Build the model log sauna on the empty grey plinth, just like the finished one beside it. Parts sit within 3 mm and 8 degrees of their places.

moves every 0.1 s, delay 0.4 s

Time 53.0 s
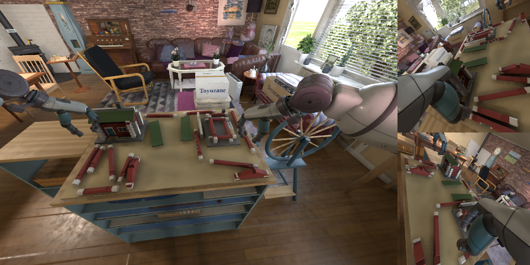C542 R551595354500600500429500570030t521533653i529583654m505583654e661550267 L374596366496600494432493427030t521467653i530417655m506417655e333559245 E494542

L508468500502484500500e497482496
L508469500503485499500e498482498
L507472500503487499500e498485497
L507474499503488499500e498486496
L505479498503490499500e498489495
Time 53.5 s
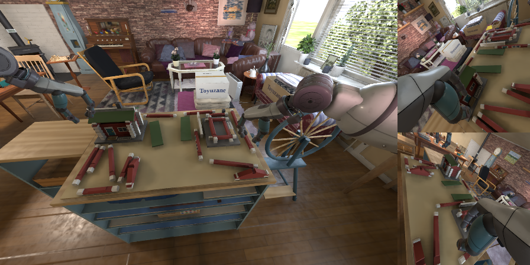C542 R551595354500600500429500570030t521533653i529583654m505583654e661551267 L379576367496600493457492410030t521467653i530417655m506417655e332547245 E494542

L504482499503491499500e499491497
L503487499502493499500e499493497
L503492500502496499500
L501495500501498499500
hold
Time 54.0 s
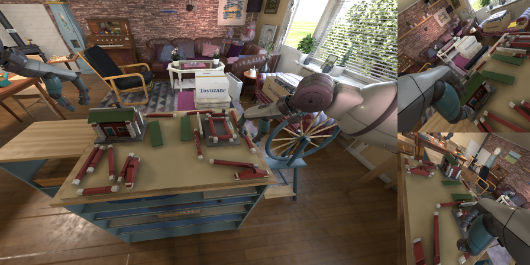C542 R551594353500600500429500570030t521533653i529583654m505583654e661550267 L383564367499600497476497403030t521467653i530417655m506417655e331541244 E494542

hold
hold
R500495500 L499500497499498499500
R501488501500501500500 L498501493499496496500
R503478503500502500500 L494509484498492492500
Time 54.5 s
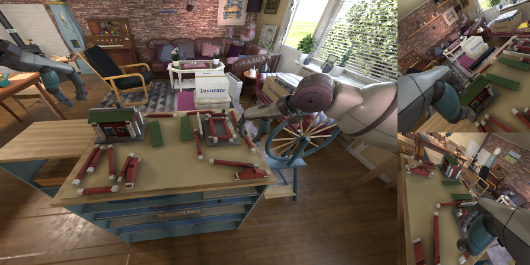C542 R551595354500600500429500570030t521533653i529583654m505583654e661550267 L384560367500600500484500401030t521467653i530417655m506417655e331539243 E494542

R507470505500503500500 L490521476497488489500
R513462510500505500500 L488535471497486486500
R521458516500508500500e501487500 L488545470497486485500
R528460522500512500500e500487501 L489551472498486486500
R534465527500514499500e501489500 L491553475499487488500
R538473530500515499500 L493556478499490490500
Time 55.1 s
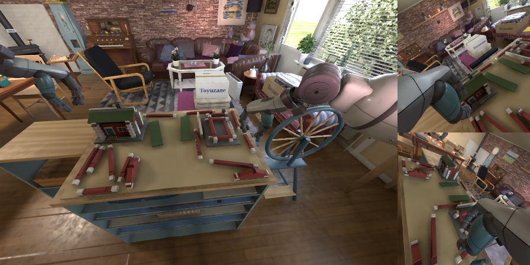C542 R553585355500600500431500573030t521533653i529583654m505583654e661548267 L382565360512599497497497400030t521467653i530417655m506417655e328540231 E494542

R540476532500516500500 L494555482500492491500
R541484533500517500500 L495558486500493493500
R540490533500517499500 L496557489500495495500
R535499529501514499500 L497550493500497496500
R528507523501511499500 L498542496501498498500
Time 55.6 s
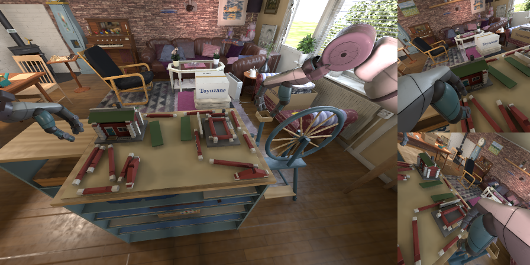C542 R570567368500600500449500586030t521533653i529583654m505583654e661543268 L378592347534594499517493402030t521467653i530417655m506417655e326540211 E494542

R518512514501507499500 L499530498
R509511506500504499500 L500519499
R503507502 L500508500
hold
L500500500
